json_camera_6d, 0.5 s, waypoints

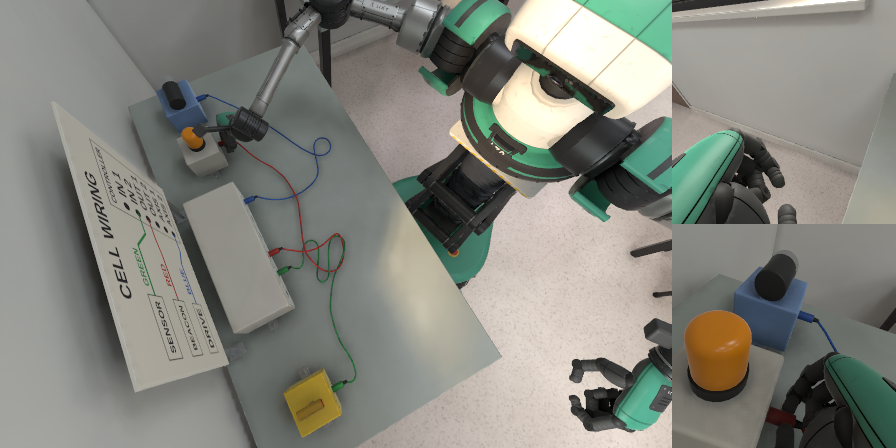R -307 -220 898, -33 44 84, -40 -87 30, 1, tips 15 36 105, 18 58 107, 6 45 63, -10 43 56, -22 42 51. L 393 275 544, -37 22 90, 22 -92 31, 8, tips 17 -31 106, 18 -63 108, 7 -43 74, -10 -40 66, -22 -39 60. Base. Camera 814, 0 -32 -95
{"right": {"position": [-0.307, -0.220, 0.898], "rotation": [-0.856, 0.235, -0.460, -0.399, -0.867, 0.299], "gripper": 0.001, "thumb": [0.015, 0.036, 0.105], "index": [0.018, 0.058, 0.107], "middle": [0.006, 0.045, 0.063], "ring": [-0.010, 0.043, 0.056], "little": [-0.022, 0.042, 0.051]}, "left": {"position": [0.393, 0.275, 0.544], "rotation": [-0.902, -0.316, -0.294, 0.222, -0.924, 0.312], "gripper": 0.008, "thumb": [0.017, -0.031, 0.106], "index": [0.018, -0.063, 0.108], "middle": [0.007, -0.043, 0.074], "ring": [-0.010, -0.040, 0.066], "little": [-0.022, -0.039, 0.060]}, "base": [0.000, 0.000, 0.000]}

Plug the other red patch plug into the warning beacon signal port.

{"right": {"position": [-0.312, -0.217, 0.896], "rotation": [-0.855, 0.237, -0.462, -0.402, -0.866, 0.299], "gripper": 0.000, "thumb": [0.021, 0.056, 0.093], "index": [0.023, 0.039, 0.094], "middle": [0.006, 0.046, 0.062], "ring": [-0.010, 0.042, 0.056], "little": [-0.021, 0.042, 0.051]}, "left": {"position": [0.392, 0.276, 0.544], "rotation": [-0.906, -0.304, -0.294, 0.210, -0.927, 0.311], "gripper": 0.007, "thumb": [0.018, -0.030, 0.106], "index": [0.018, -0.063, 0.108], "middle": [0.006, -0.043, 0.074], "ring": [-0.010, -0.040, 0.066], "little": [-0.021, -0.039, 0.060]}, "base": [0.000, 0.000, 0.000]}
